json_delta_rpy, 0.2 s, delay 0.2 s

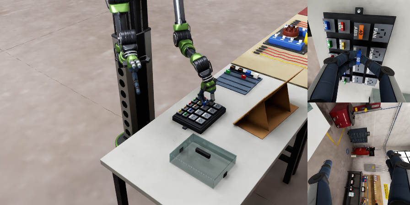R 504 -469 1258, 85 -49 -17, 15 -8 99, 126, tips 0 -75 146, 12 74 147, -12 74 147. L 539 -14 916, -11 -1 -99, 99 7 -11, 3, tips 0 10 144, 12 -10 145, -12 -10 146. Base. Camera 1425 -1189 1966, -61 54 -58, 68 73 -4

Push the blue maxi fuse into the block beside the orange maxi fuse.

{"left": {"position": {"x": 0.0, "y": -0.6, "z": -2.6}, "rotation": {"roll": -0.2, "pitch": -0.1, "yaw": 0.1}, "grip": 0.00}}
